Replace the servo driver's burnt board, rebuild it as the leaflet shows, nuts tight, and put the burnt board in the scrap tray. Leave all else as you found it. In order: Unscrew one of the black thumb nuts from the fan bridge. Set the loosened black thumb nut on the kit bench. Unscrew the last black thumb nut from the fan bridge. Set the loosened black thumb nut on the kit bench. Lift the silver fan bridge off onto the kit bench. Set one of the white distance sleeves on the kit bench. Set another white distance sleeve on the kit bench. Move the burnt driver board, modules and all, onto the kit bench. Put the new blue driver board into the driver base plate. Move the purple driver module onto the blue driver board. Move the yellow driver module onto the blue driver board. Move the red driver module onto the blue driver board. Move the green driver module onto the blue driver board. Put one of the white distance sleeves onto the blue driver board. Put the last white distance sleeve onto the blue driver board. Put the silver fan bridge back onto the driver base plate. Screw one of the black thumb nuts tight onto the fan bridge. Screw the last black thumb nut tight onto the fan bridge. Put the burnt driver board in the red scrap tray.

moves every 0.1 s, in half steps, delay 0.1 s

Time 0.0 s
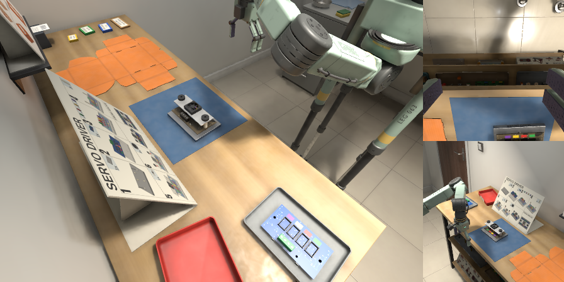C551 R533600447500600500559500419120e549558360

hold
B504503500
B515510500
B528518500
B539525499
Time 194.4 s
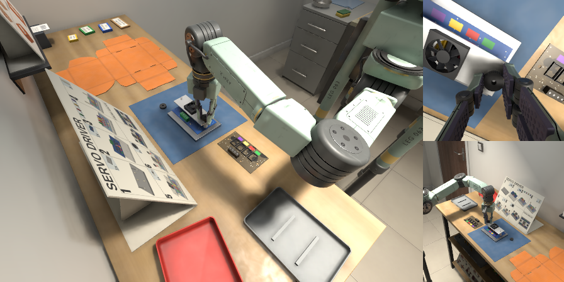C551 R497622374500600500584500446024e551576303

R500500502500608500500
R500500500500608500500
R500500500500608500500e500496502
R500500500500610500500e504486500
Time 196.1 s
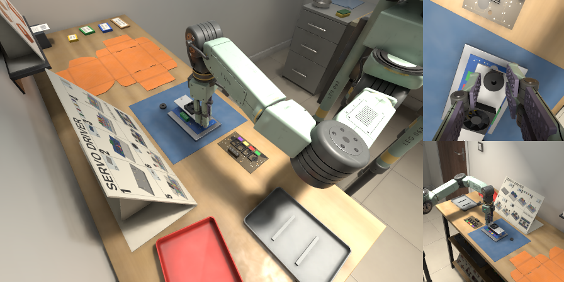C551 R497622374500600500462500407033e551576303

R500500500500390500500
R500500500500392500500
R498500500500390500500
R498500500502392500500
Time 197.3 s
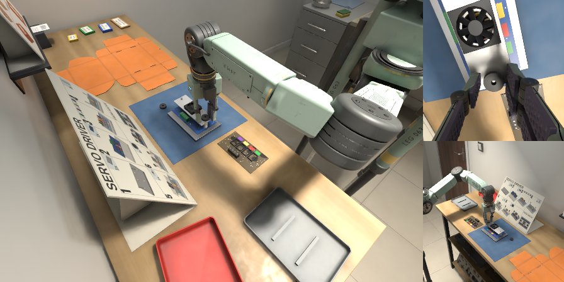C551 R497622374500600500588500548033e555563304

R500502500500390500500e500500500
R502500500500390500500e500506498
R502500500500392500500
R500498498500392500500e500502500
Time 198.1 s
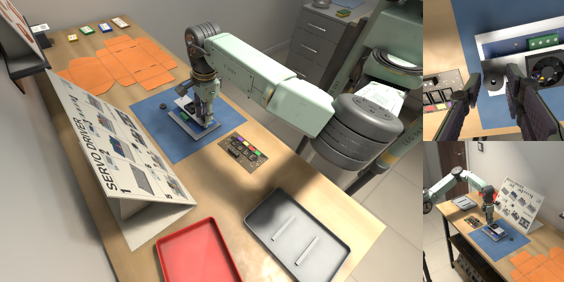C551 R497622373500600500445500583033e555563304

R500500500500392500500e498502500
R500498500500390500500e498506500
R500500500500390500500
R500500500500400500500
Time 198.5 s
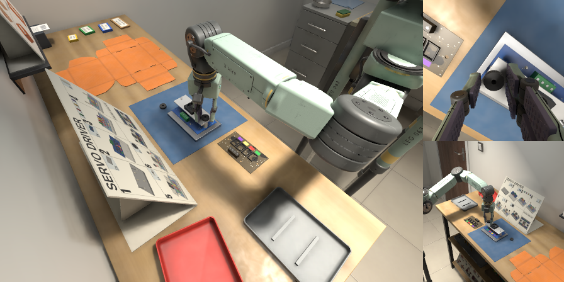C551 R497622374500600500401500515033e555564304

R500500502500438500500
R500500500500480500500
hold
hold
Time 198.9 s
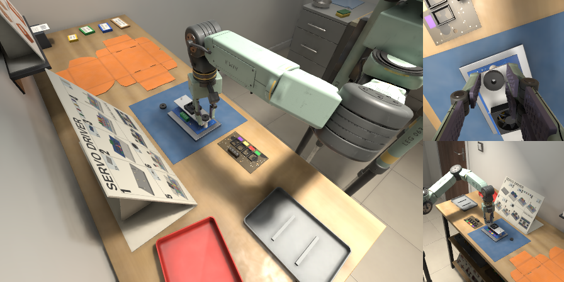C551 R497622374500600500405500468033e556559305

R500500500500502500482
R500500500500510500500
R500500500500542500500
R500500500500576500500e490528494
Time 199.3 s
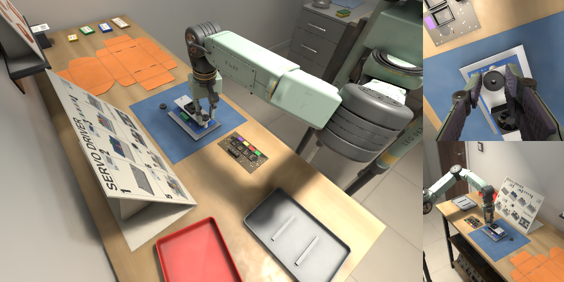C551 R497622374500600500404500471027e556559305

R500500500500592500500
R500500500500598500500
R498500500500596500500
R498500500500598500500
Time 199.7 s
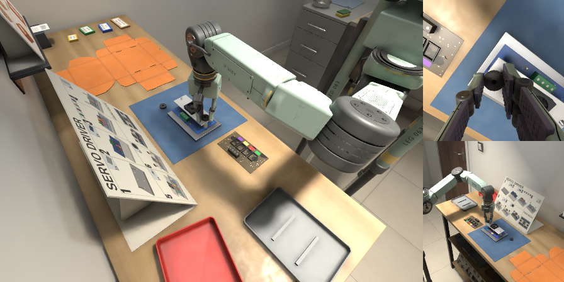C551 R497622374500600500406500534023e555565304

R498500500500598500500
R498500500500598500500e490530498
R498500500500598500500
R498500500500596500500
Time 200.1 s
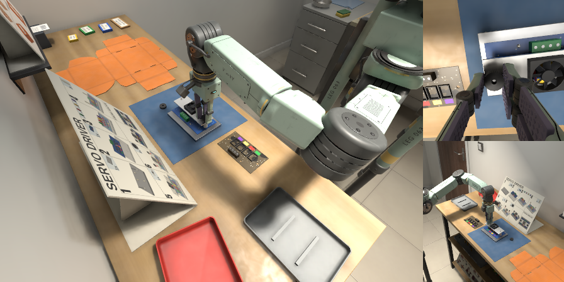C551 R497622373500600500454500589023e553571303

R498500502500598500500
R498500502500598500500
R498500502500598500500
R498500502500594500500e502494500
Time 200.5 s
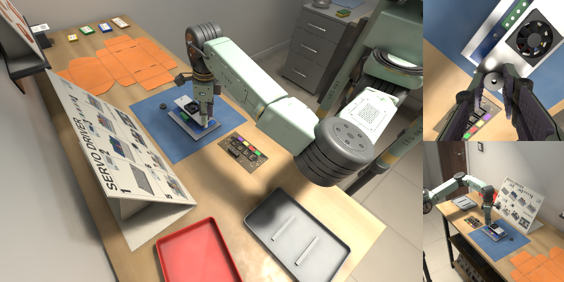C551 R497622373500600500525500597023e552575303

R500500502500576500500
R500500502500552500500
R500500502500540500500
R500500502500536500500
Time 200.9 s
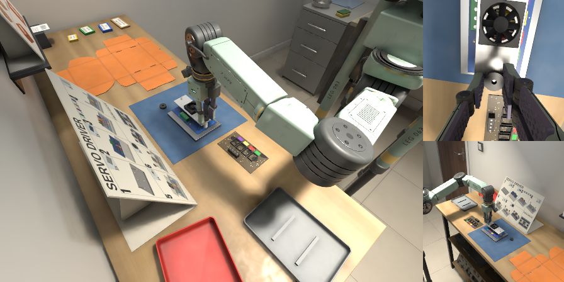C551 R497622373500600500575500567023e552576303

R500500502500524500500
hold
hold
R500500500500502500513
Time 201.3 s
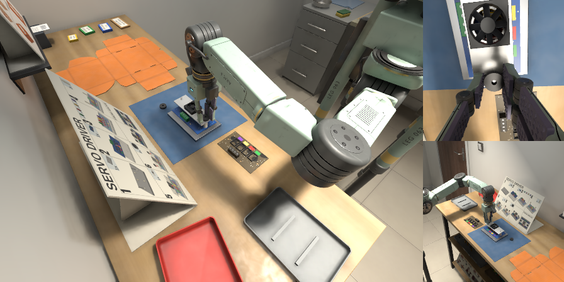C551 R497622373500600500583500556023e551576303

hold
hold
R500500500
hold
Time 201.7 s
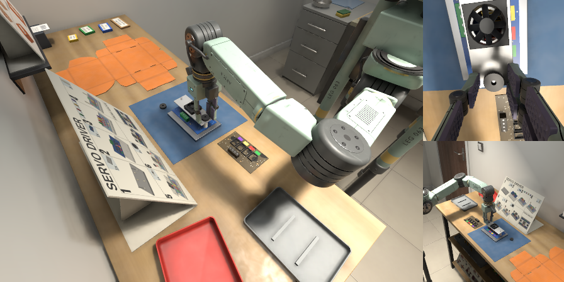C551 R497622374500600500583500555036e551576303

hold
R500490500
R498478502500496500500
R480468516500480500500
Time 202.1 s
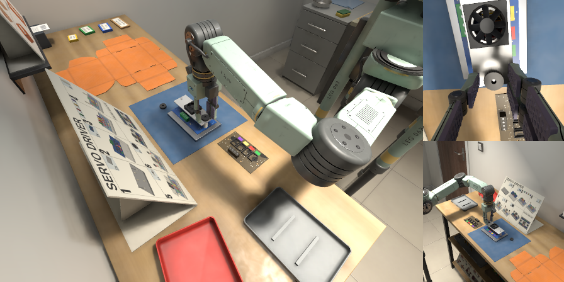C551 R497620374500600500583501556036e551575303

R456466534500462500500
R436478550500448500500
R426492556500440500500
R420500562500436500500
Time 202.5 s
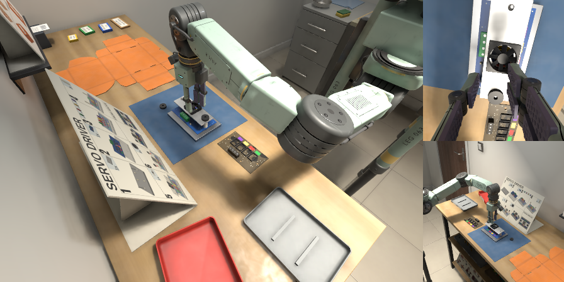C551 R486615382500600500562500579036e545571312

R420502562500438502500
R418502564500436502500
R418502560500436502500
R420512560500436502500
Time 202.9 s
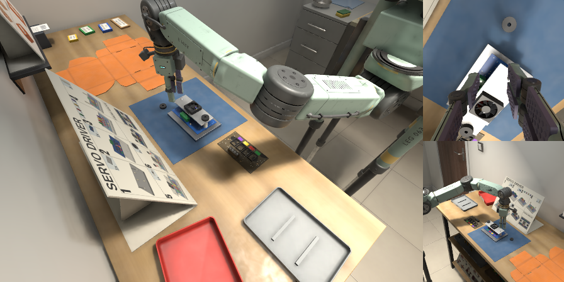C551 R466615397501600500513500599036e532569338

R430526552500438504500
R454550534500442504500
R482566512498450502500
R496562502500464502500
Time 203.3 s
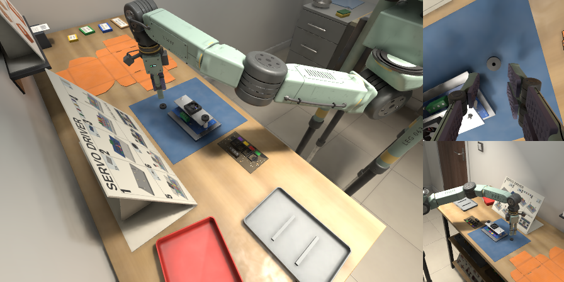C551 R456623404501600500474500597036e528572351

R500542502500478502500
R500522498
R500508500
hold
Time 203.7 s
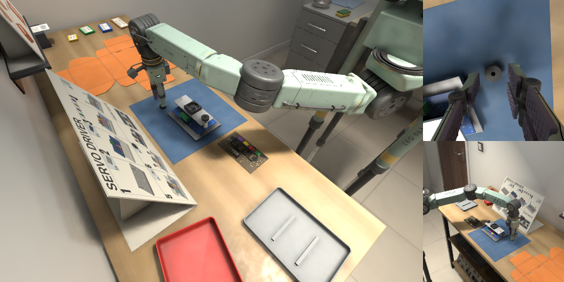C551 R456630404500600500460500592036e527576350

hold
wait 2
R500514500500498500500
R500526500
R500532498
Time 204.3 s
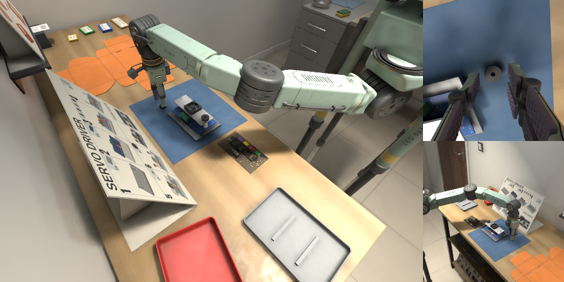C551 R456631404500600500460500592036e527577349

R500526500
R500516500
hold
hold
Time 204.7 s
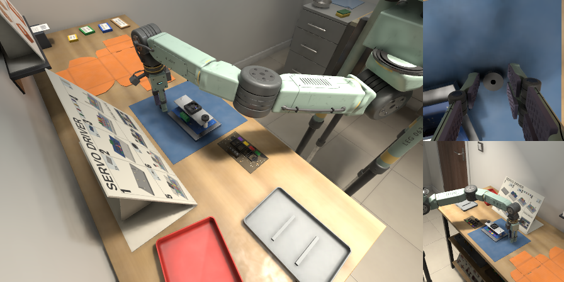C551 R456637404500600500460500591036e527579349

hold
R500500500500500500484
hold
hold
hold
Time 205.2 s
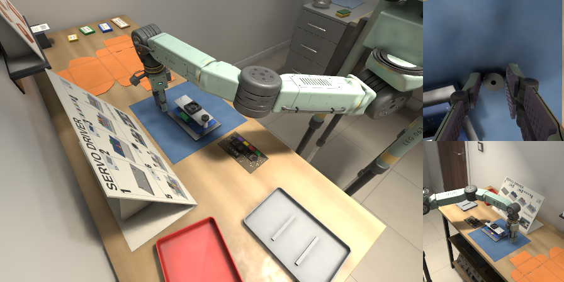C551 R456637404500600500460500591029e527579348

hold
hold
R500500500500500500495
hold
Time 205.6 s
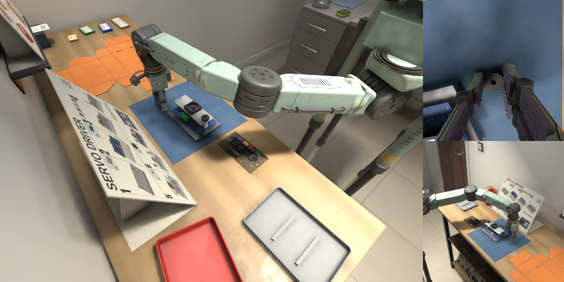C551 R456637404500600500460500591024e527579348

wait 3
R500492500
R500482500
R500462500500492500500
R502446500500482500500
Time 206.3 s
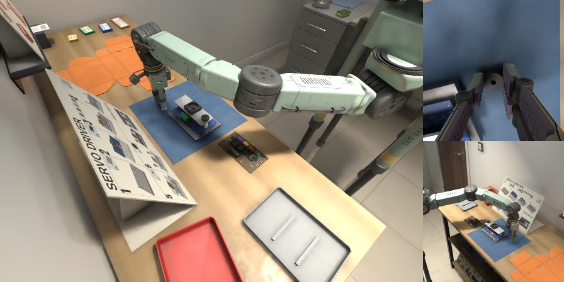C551 R456635404500600500459500591024e527578349

R504440500500462500500
R506448498500444500500
R510452496500436500500
R518456494500436500500
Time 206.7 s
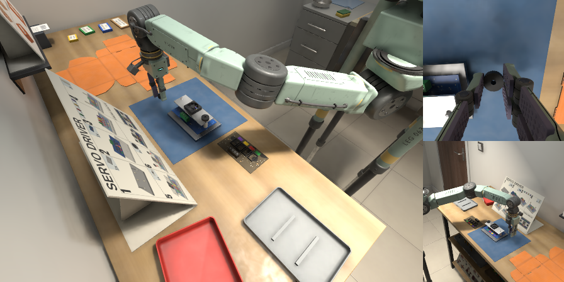C551 R457622404500600500432500573024e529570349

R530464492500434500500
R538474490500436500500
R544484488500434498500
R548494486500432498500
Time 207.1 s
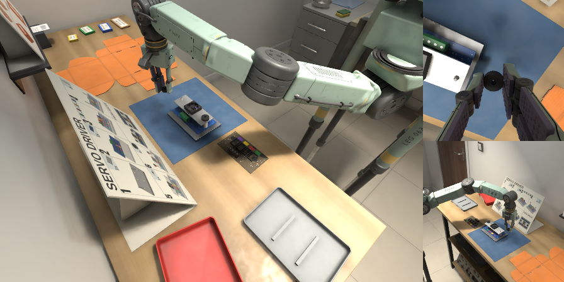C551 R464615402499600500405499532024e532564342

R550502486500432498500
R546508488502438498500e518490458
R532516490500454500500e512498470
R520522494500472500500
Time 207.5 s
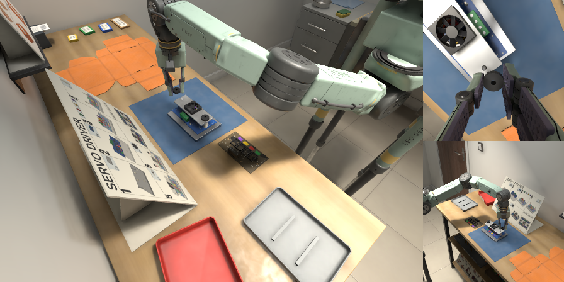C551 R473615400499600500401499489024e536562335

R508516498500488498500
R502506500500496498500
hold
hold
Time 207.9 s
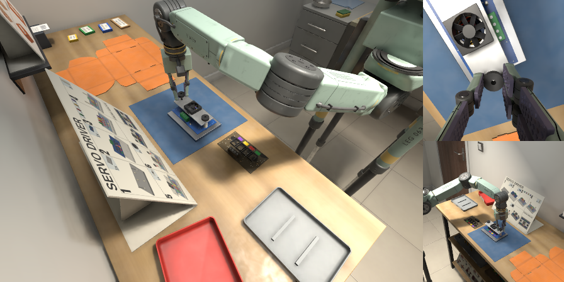C551 R476619399500600500403500476024e537562332

hold
R500502498
R500504498
R500506498
R500508500
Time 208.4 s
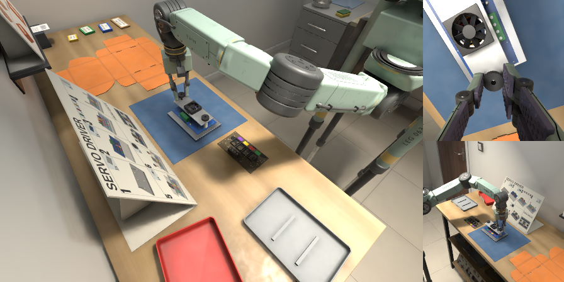C551 R476619399500600500403500476024e537562332

R500510500
R500508500
hold
R500502500
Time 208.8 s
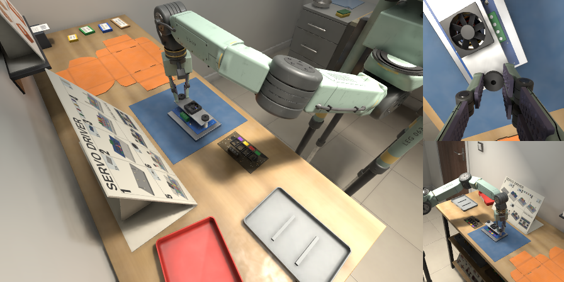C551 R476621399500600500403500476024e536563332

hold
hold
R500502500500546500500
R500502500500590500500
R500502500500606500500
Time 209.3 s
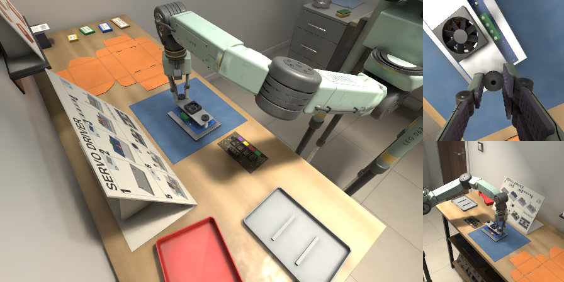C551 R476621399500600500400500500024e536564332

R500502500500606500500
R500502500500606500500
R500502500500606500500
R500502500500610498500
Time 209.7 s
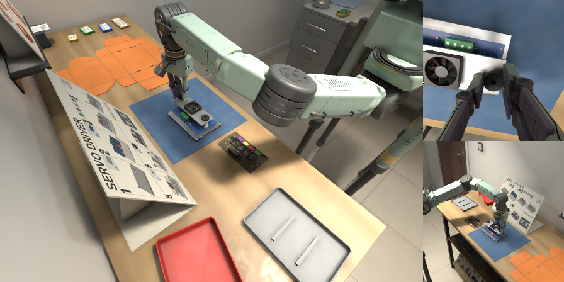C551 R476621399499600500429500570024e535567331

R500502500500610498500
R500502500500610500500
R500502500500608500500
R500502500500606500500
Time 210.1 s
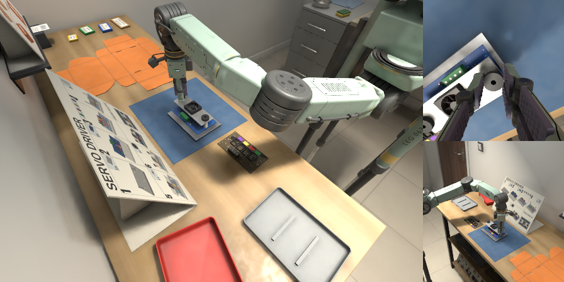C551 R476621399500600500503500600024e534571331

R500502500500608500500
R500502500500610500500
R500502500500608500500
R500502500500610500500e496518500
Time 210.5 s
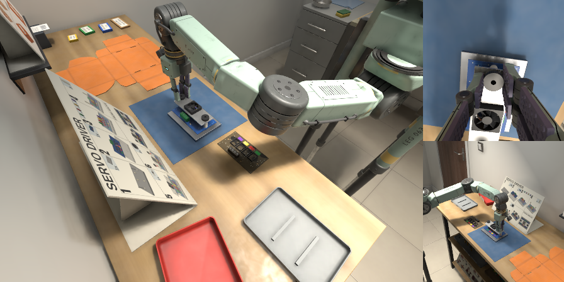C551 R476621399500600500575500566024e534574331

R500502500500606500500
R500502500500606500500
R500502500500606500500
R498502500500606500500
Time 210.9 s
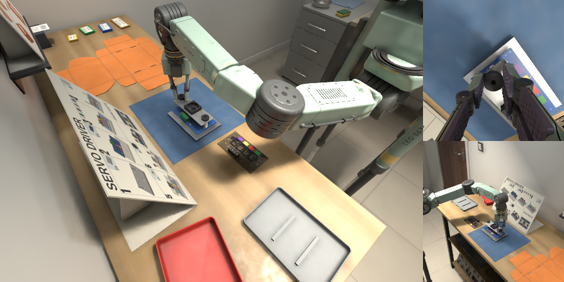C551 R476621399500600500600500492024e533576331

R498502500500608500500
R498502500500608500500e502490500
R500502500500608500500
R500502500500608500500
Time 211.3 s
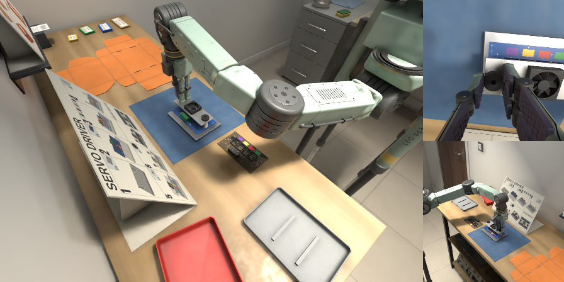C551 R476621399500600500563500422024e533577331

R500502500500608500500
R500502500500608500500
R500502500500604500500
R500502500500608500500
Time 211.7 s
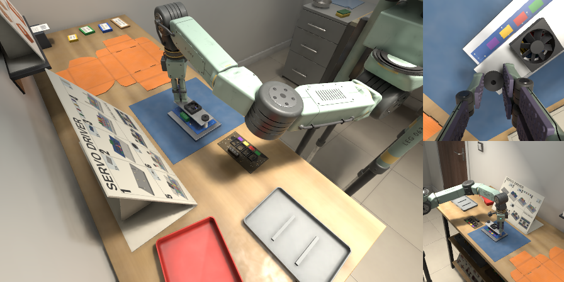C551 R476621399500600500487500401024e533578331

R500502500500598500500
R500502500500564500500
hold
hold
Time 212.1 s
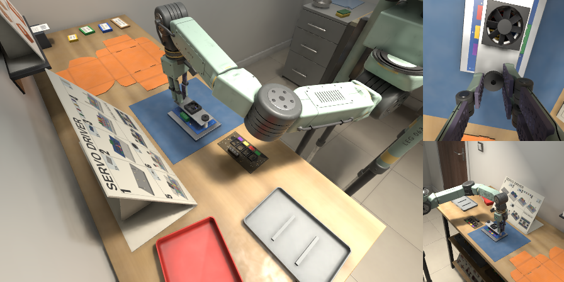C551 R476621399500600500435500424024e532579331

R500502500500500500500
hold
R500502500500498500510
R500502500500496500509
R500500502500488500500
R500498500500454500500
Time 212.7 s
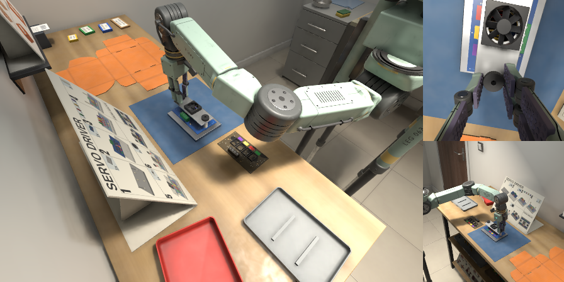C551 R476621399500600500435500424030e532579331

R500500500500416500500
R498500500500396500500
R498500500500390500500
R500500500500390500500
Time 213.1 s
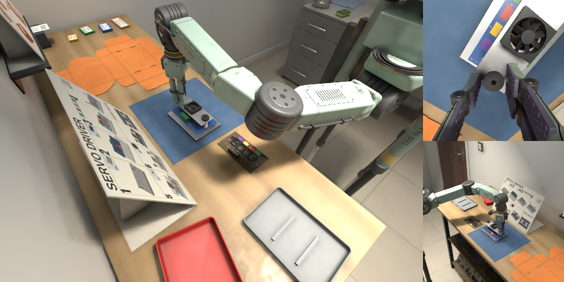C551 R476621399500600500483500401033e533578331

R500500500500390500500
R500500500500392500500
R500500500500390500500
R500500500500390500500
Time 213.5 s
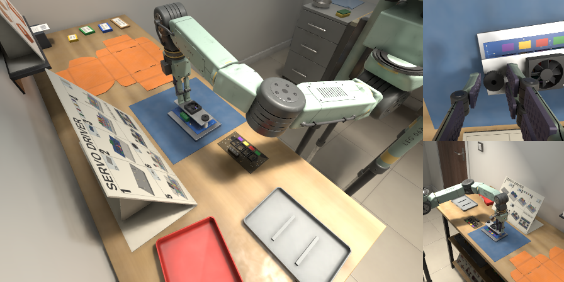C551 R476621399500600499561499421033e533575331

R500500498500392502500
R500500498500392502500
R500498500502390500500
R500498500500392500500e502494500
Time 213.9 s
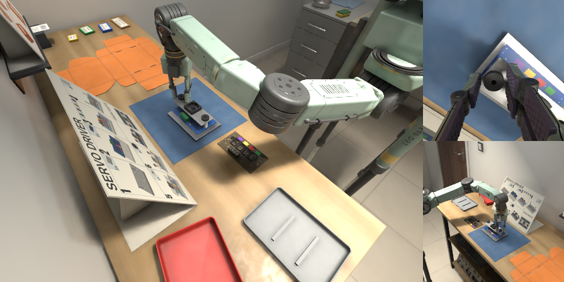C551 R476621399500600500600500503033e534571331

R500500500500392500500
R500502500500388500500
R500500500500388500500
R500500500500392500500
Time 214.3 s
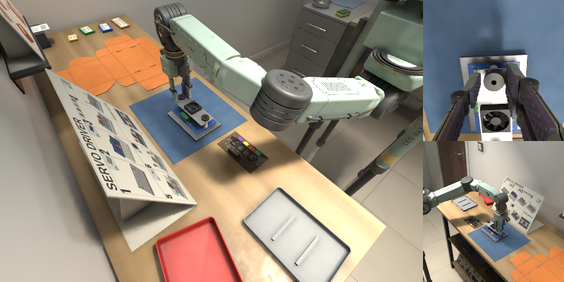C551 R476621399500600500573500569033e535570331

R500500500500394500500
R500500500500390500500
R500498500500392500500
R500498500500392500500
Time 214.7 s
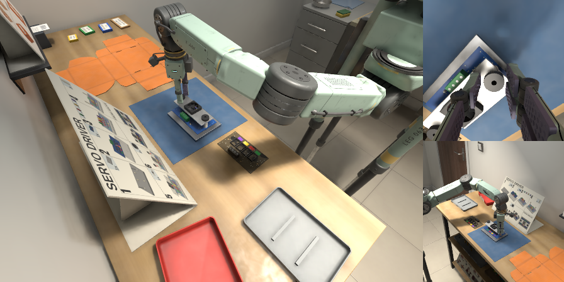C551 R476621399500600500489500599033e536565331

R502500500500390500500
R500500500500392502500e502494500
R500500500500390500500e500504498
R500500500500392500500
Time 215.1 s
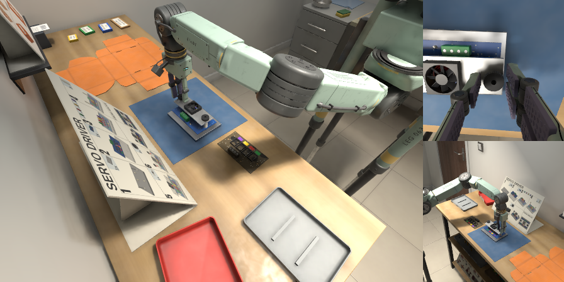C551 R476621399499600500426500567033e537563332

R500500500500390500500
R502500502500390500500
R500500500500398500500
R500500500500438500500
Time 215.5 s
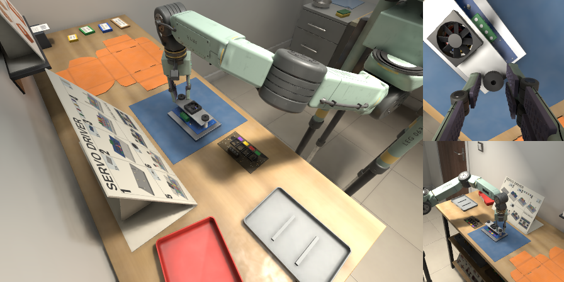C551 R476621399500600500400500491033e538560333

R500500500500478500500
R500500500
hold
R500500500500500500487
